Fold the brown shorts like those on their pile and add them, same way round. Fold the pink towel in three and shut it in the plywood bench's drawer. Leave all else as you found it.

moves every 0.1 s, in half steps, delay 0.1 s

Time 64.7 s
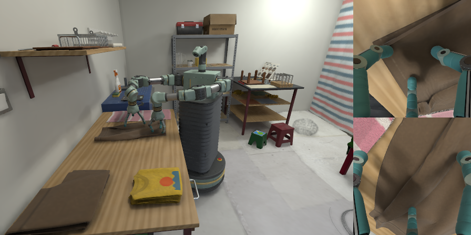C523 R421633555493598521530522407142t500418646i571541646m429541646e422569613 L470640529499600500404499473070t500543646i537479647m462478647e540572528

R503496499502500501500 L504506502
L502506501i500499500
hold
L504502500500500500500
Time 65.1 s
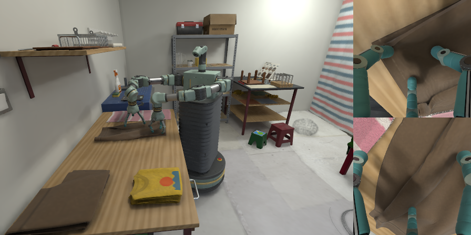C523 R421633555493597522530523407142t500418646i571541646m429541646e423568612 L470641529499600500404500473069t500543646i536480646m462478647e540573528

hold
Li501497500m501501499
hold
Li502497501
hold
Li503497501
R504498502 L504500502i503496501
R504502502 L504502500
R504506502
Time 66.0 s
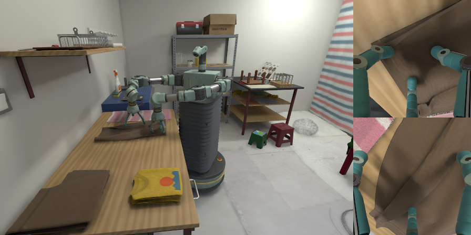C523 R421633555493597522530523407142t500418646i571541646m429541646e423569612 L470641529500600500404500473069t500543646i537479647m463479646e540573528

R503508499 L504502500i503497501
R503510499 Lm500500501
R503510499 L504502500
R503510499 L504504500m499500501
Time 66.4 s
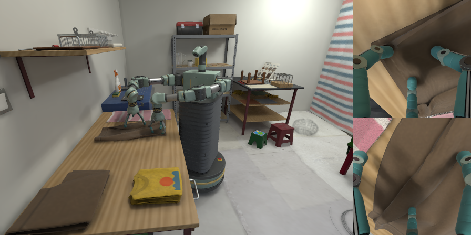C523 R421635555493597522530523407142t500418646i571541646m429541646e423570612 L470641529500600500404500473069t500543646i537479647m463479647e540573528

R503510499
R504512497 Lt500501501
R504512497
R504512497 Li504496501
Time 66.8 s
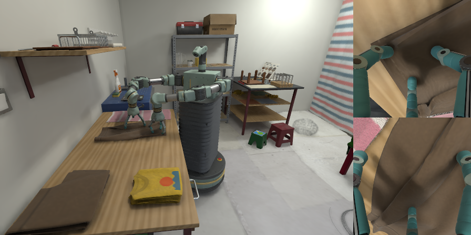C523 R421637554493597522530523407142t500418646i571541646m429541646e423571612 L470641529500600500404500473069t500543647i536479647m463479647e540573528

R503510499 Lm499500500
R503510499
hold
hold
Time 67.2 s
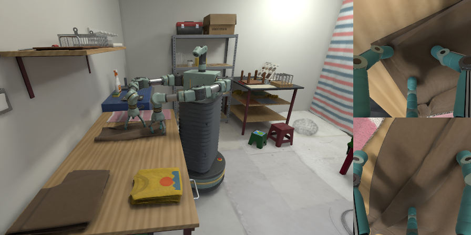C523 R421639554493597522530523407142t500418646i571541646m429541646e423572611 L470641529500600500404500473069t500543647i536479647m463479647e540573528

Li505496500
hold
Lt500501499
Li505496501m499499500
hold
R501500507
R499500515i499500501
R495500522
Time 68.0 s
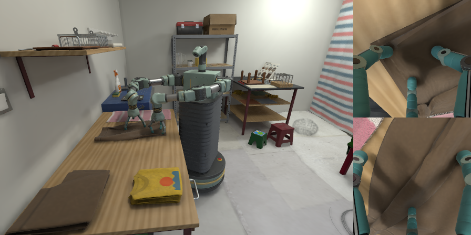C523 R421639554493597521530523407142t500418646i571541646m429541646e423572612 L470642529500600500404500473070t500543646i537478646m463478646e540573528

R493498526m501499501 Lt500500501
R494500529i499498501
R494500529
R494500529
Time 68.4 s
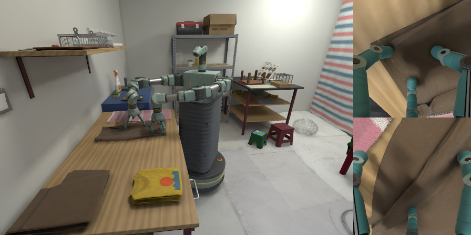C523 R420639558493598521530522407142t500418646i571542647m428542646e421572616 L470641529500600500404500473070t500543647i537478646m463478646e540573528

R492500528i499497501 Lm498500501
R493500526m501498501 Li505496502
R492500528
R494500529i498497501
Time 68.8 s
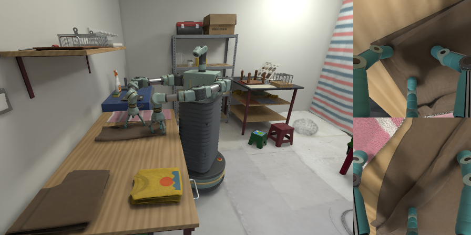C523 R418639561493598521530522407142t500418646i572541647m428542647e420572620 L470641529500600500404500473070t500543647i537478647m463479647e540573528

R494500529
R492500528m502497500
R492500528
R492500528
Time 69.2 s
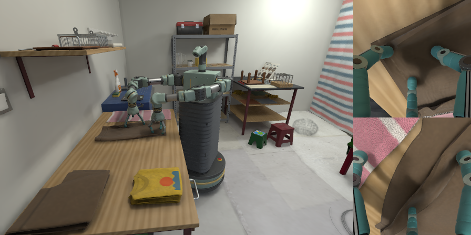C523 R417639565493598521530522407142t500418646i571541647m429540647e419572623 L470641529500600500404500473069t500543647i537479647m463479647e540573528

R492500528i498497500 Li506496501
R493498526 Lm498499500
R493498526
R493498526m500501500 Lt500500499i506496500
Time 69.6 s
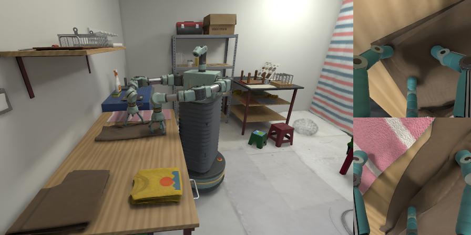C523 R416639569493597521530522407142t500418646i570539646m430539647e418572627 L470641529500600500404500473070t500543647i537479647m463479647e540573528

R495500527i500500501m499501500
R496498525i501501500m499501500
R495498527i501502500m499501500 Lt500501500
R493498526
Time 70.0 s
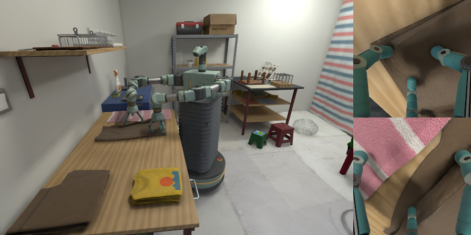C523 R415639573493597522530523407142t500418646i570539647m429541646e418572631 L470641529500600500404500473070t500543646i537478646m463478646e540573528

R494500524
R494500524
R494500524 Lt500501501m497499501
hold
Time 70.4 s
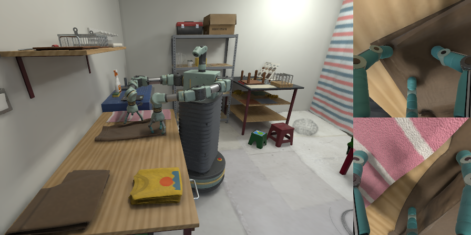C523 R413640577493597522530523407142t500418646i571541646m429541646e417572635 L470641529500600500404500473070t500543646i537478646m463478646e540573528

L504504500t500500501i506497501
R502498505
hold
hold
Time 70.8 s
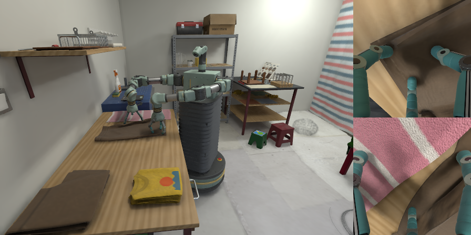C523 R413640579493597522530523407142t500418646i571541646m428541646e417572636 L470641529500600500404500473070t500543647i537478646m463478647e540573528

hold
R502484501
R502470501 Lt500501500
R502458501 Li506497502
R503450499
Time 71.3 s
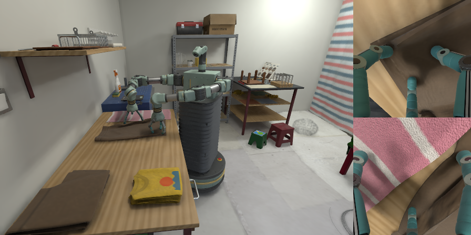C523 R413637579493597522530523407142t500418646i571541646m429541646e417571636 L470641529500600500404500473070t500543647i537478646m463478647e540573528

R503448499
R505446496 Lt500501499m497500500
R509450487
R515452476 L504504500i506496501
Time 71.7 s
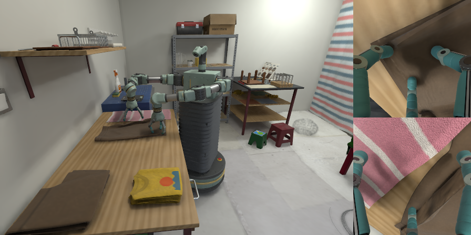C523 R413629578493597522530523407142t500418646i571541646m429541646e417567636 L470641529500600500404500473070t500543646i537479647m463479646e540573528

R519460465
R521464459
R523472456 Lt500500501m497499501
R522478457
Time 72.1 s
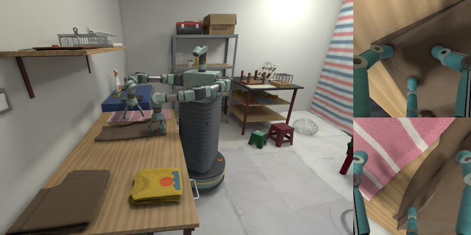C523 R416624572493597522530523407142t500418646i571541646m429541646e418564630 L470641529500600500404500473070t500543646i537479647m463479646e540573528

R517484468
Li506496500
hold
hold
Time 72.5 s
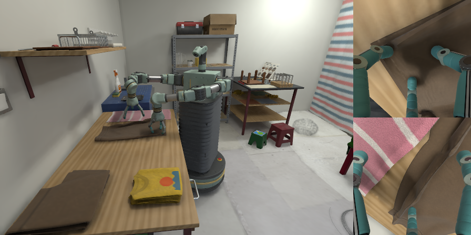C523 R418622568493597522530523407142t500418646i571541646m429541646e419563626 L470641529500600500404500473070t500543647i537478646m463478647e540573528

hold
R514498498498500499500
R526498498
R534500495
R539500495 Li506497501m497500500
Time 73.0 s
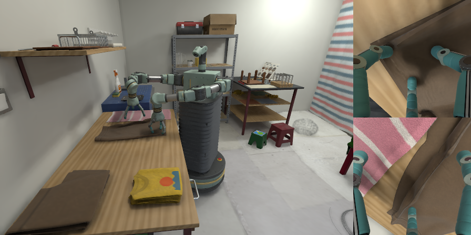C523 R420622568493598521530522407142t500418646i571541646m429541646e419564626 L470641529500600500404500473070t500543647i537478646m463478647e540573528

R539500495497500501500
R539500495
R536502496
R535504498498500499500
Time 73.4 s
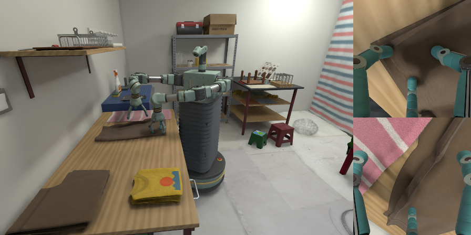C523 R426623567493598520530521407142t500418646i571541646m429541646e419565625 L470641529500600500404500473070t500543647i537478646m463479646e540573528

R535506498
R533506497
R533506497498500499500 Lt500500499
R530506498
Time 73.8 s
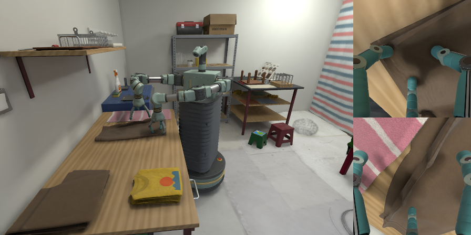C523 R430624567493598519530520407142t500418646i571541646m429541646e419566624 L470641529500600500404500473070t500543647i537478646m463479646e540573528

R530508498498500499500
R530510500498500499500
R528510499
R525512500498500499500 Lt500500501
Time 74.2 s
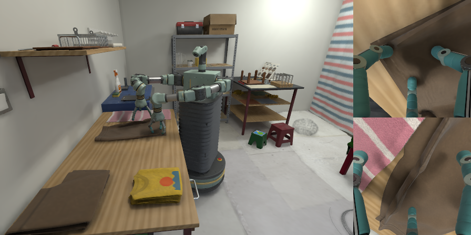C523 R435626566494598518530519407142t500418646i571541646m429541646e419568623 L470641529500600500404500473070t500543646i537478646m463479646e540573528

R522512500 Lm496499501
R521514499498500499500
R516514499
R513516500496500500500
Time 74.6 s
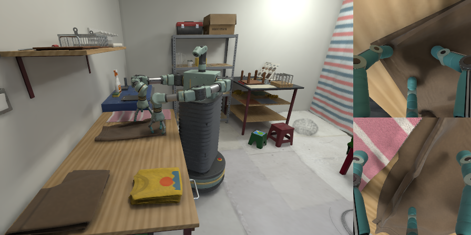C523 R438628566494598518530519406142t500418646i571541646m429541646e419570622 L470641529500600500404500473070t500543647i537478646m463479647e540573528

R509520500 Li505497502
R506524501
R503530504
R500538504
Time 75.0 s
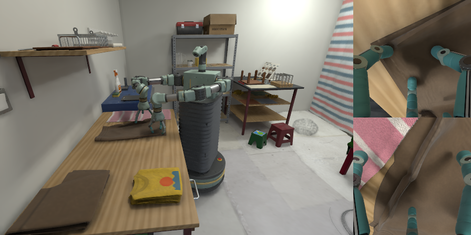C523 R439632566494599516530517406142t500418646i571541646m429541646e419572623 L470641529500600500404500473070t500543647i537479647m462478647e540573528

R499540506 Lm497499500
R500538509 Li506496501
R498526512
R498514517 Lm498499501
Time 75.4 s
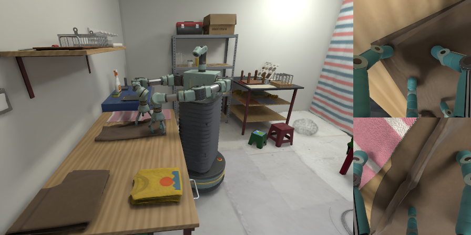C523 R438639567494599516530517406142t500418646i571541646m429541646e419576624 L470641529500600500404500473070t500543647i537479647m462478647e540573528

R494504524
R492500532 Li506496501
R490498540 Li506496500m498500500
R488498545
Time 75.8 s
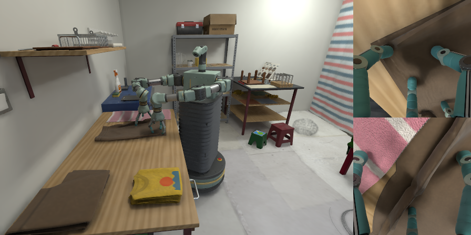C523 R437639572494599516530517406142t500418646i571541646m429541646e418576629 L470641529500600500404500473070t500543647i537478647m462478647e540573528

R487498547
R487498547 L504502500
R488498548 Lm498500500
R489498546 L504504500
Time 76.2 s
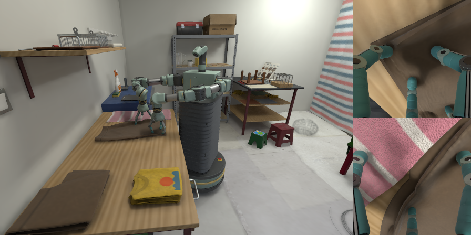C523 R434639579494599516530517406142t500418646i571541646m429541646e417576636 L470641529500600500404500473070t500543647i537478646m462478647e540573528

R491498534
Li506497501
Lm499500501
hold
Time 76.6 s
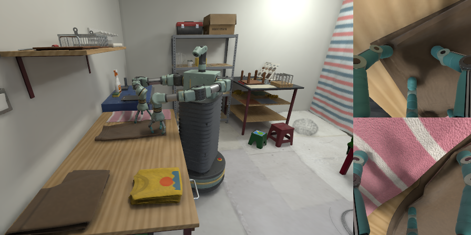C523 R433639583494599516530517406142t500418646i571542646m429541646e417576641 L470641529500600500404500473070t500543647i538479646m463479647e540573528

hold
hold
Lt500500499
Ri500498501m501499501
R502498501 Li505496501
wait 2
R499498506i499499500m501499500 Lt500500501m498500500
R498494512
R496482516i499499500
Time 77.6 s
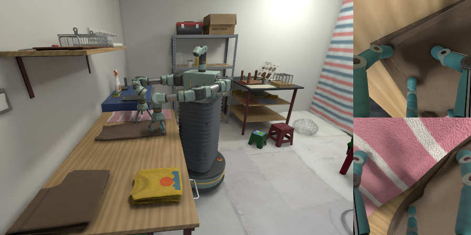C523 R433639583495599516530517406142t500418646i571541647m430541647e417576641 L470641529500600500404500473070t500543646i538478646m463478647e540573528

R499468515i499499500
R499454511i500501500m499500500 Li505497501
R500448509
R501452507
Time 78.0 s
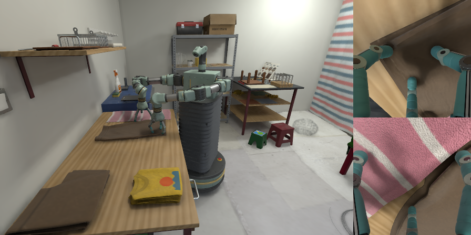C523 R432635585494599516530517406142t500418646i571541647m429541647e417573644 L470641529500600500404500473070t500543647i538478646m463478647e540573528

R500460504 Lm499500500
R500470500
R496476498502498501500 Li504497501
R496480495
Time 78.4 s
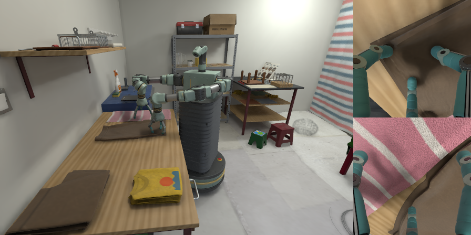C523 R432629586494599516530517406142t500418646i571541647m429541647e417571644 L470641529500600500404500473070t500543647i538479646m463478646e540573528

R492482494502496501500
R490484493
R486486493 Lt500501500m499500501
R484486492502498501500
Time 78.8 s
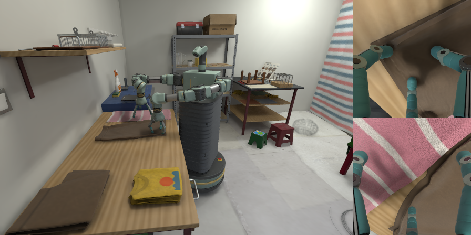C523 R430627585494598517532518407142t500418646i571541647m429541647e417570643 L470641529500600500404500473070t500543647i537479646m463478646e540573528

R481486488502496501500
R480486487
R478488486
R476490485500498500500
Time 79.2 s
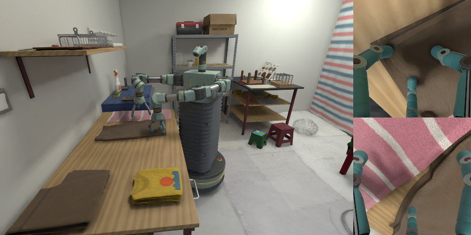C523 R427625583493598517533519407142t500418646i571541647m429541647e417568642 L470641529500600500404500473070t500543647i537479646m463478647e540573528

R475490483502498501500 Li504496501
R475490483
R474490482502498501500 Lm499500500
R474492482
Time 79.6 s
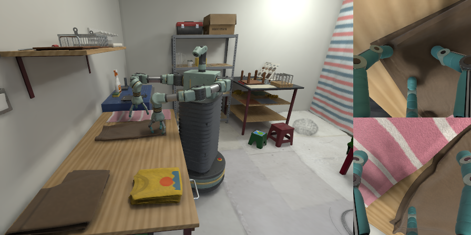C523 R423624581493598518534519408142t500418646i571541647m429541647e417567639 L470641529500600500404500473070t500543647i537478646m463478647e540573528

R474492482500496500500
R472492481
R472492481 L504502500
R472492481
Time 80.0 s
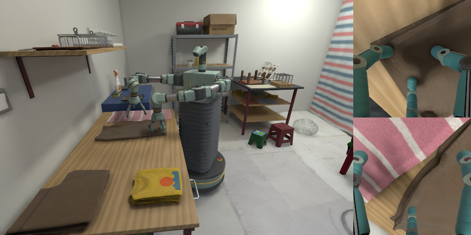C523 R418623578493598518535519409142t500418646i571541647m429541647e417566637 L470641529500600500404500473070t500543647i537478646m463478647e540573528

R473494479501498503500 L504504500
R473494479
R471494478
R471494478500498500500
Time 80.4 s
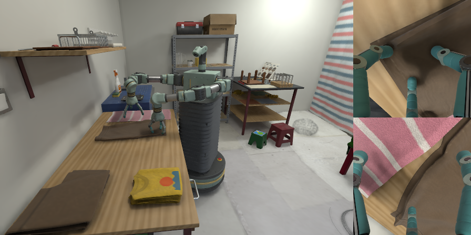C523 R413623574492598518536520409142t500418646i571541647m429541647e418566634 L470641529500600500404500473070t500543647i537478646m463478647e540573528

R472496476500498500500
R472496476
R472496476502498501500 L504502500
R470496475
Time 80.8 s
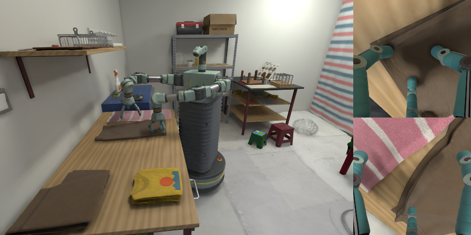C523 R408623571493598519537520409142t500418646i571541647m429541647e418565630 L470641529500600500404500473070t500543647i537478646m463478647e540573528

R472496476 L504504500
R480496483499498502500
hold
L504502500i504497502
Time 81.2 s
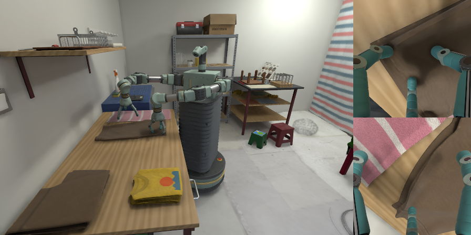C523 R404623567492598519538521410142t500418646i571541647m429541647e419564626 L470641529500600500404500473070t500543647i537478646m463478647e540573528

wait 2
L504504500
R500498500 Li505496501
R492498494
R481498485 Li505496500
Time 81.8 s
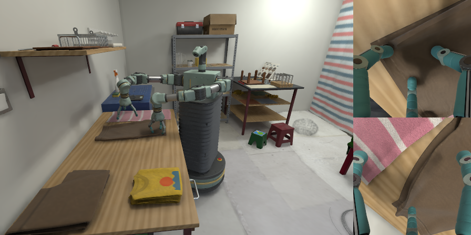C523 R404623567492598519538520410142t500418646i571541647m429541647e419564626 L470641529500600500404500473070t500543647i537479647m463478647e540573528

R474498477498500499500
R468498474
R468500474
R469500477498498499500
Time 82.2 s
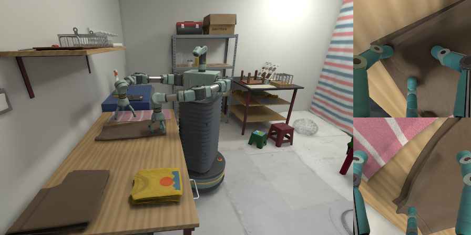C523 R399623564492598518538520410142t500418646i571541647m429541647e420564621 L470641529500600500404500473070t500543647i537478647m463478647e540573528

R471500478 Lm500501501
R471502478
R472502476497498501500
R473504479
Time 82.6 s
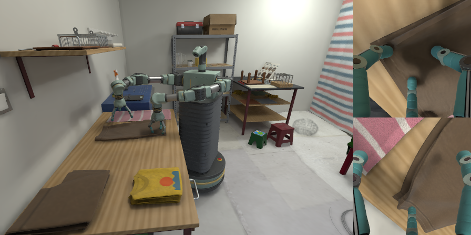C523 R394623560493598518539519410142t500418646i571541647m429541647e422565616 L470641529500600500404500473070t500543647i537478647m463479647e540573528

R473504479
R474504480497500501500
R476504481 Lm499500500
R478506482498498499500
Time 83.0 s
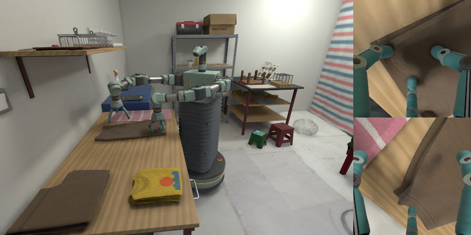C523 R389625556493598516539518410142t500418646i571541647m429541647e423566611 L470641529500600500404500473070t500543647i537478647m463479647e540573528

R480506483498498499500
R481508485
R482508486497500501500
R484510487497500501500
